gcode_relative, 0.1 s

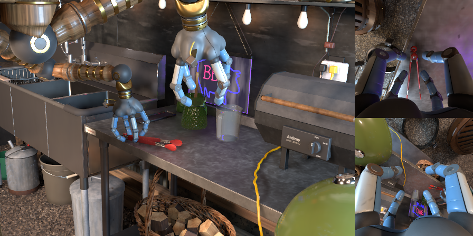R 351 -657 392, 34 10 -94, 12 98 15, 90, tips 0 -54 179, 55 0 179, 0 55 179, -55 0 179. L 622 14 25, 14 -6 -99, 36 93 0, 65, tips 0 44 178, 40 0 177, 0 -40 177, -41 0 177. Camera -433 -1380 637, 66 69 -29, 73 -68 3

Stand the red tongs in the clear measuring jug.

T1 G91 G1 X0.0 Y0.0 Z0.0 A0.0 B0.0 C0.0 S89.9
T2 G91 G1 X-0.4 Y-0.3 Z-1.5 A0.0 B0.0 C0.0 S61.2
T2 M100 (middle) 0.0 1.5 -0.7
